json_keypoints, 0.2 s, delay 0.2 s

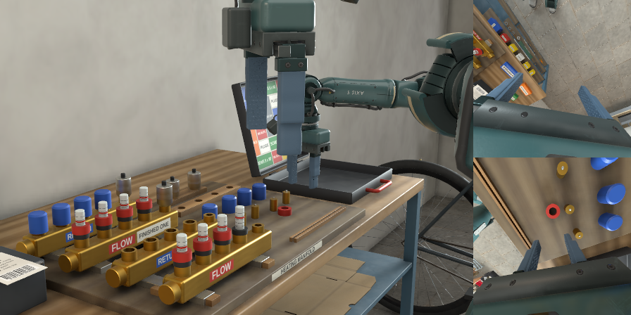R 232 -517 89, -1 0 -100, 57 -82 0, 47. L 504 230 362, 0 0 -100, 0 100 0, 110. Base. Camera 660 817 480, -20 -95 -24, -98 20 0
{"right": {"points": [232.3, -516.9, 208.9, 212.4, -489.8, 88.9, 251.0, -544.8, 88.9]}, "left": {"points": [504.3, 230.0, 482.0, 504.3, 295.0, 362.0, 504.5, 165.0, 362.0]}, "base": [0.0, 0.0, 0.000]}

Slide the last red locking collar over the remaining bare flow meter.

{"right": {"points": [255.0, -509.2, 205.8, 238.7, -479.6, 85.8, 269.8, -539.2, 85.7]}, "left": {"points": [504.2, 230.3, 482.0, 504.2, 295.3, 362.0, 504.4, 165.3, 362.1]}}
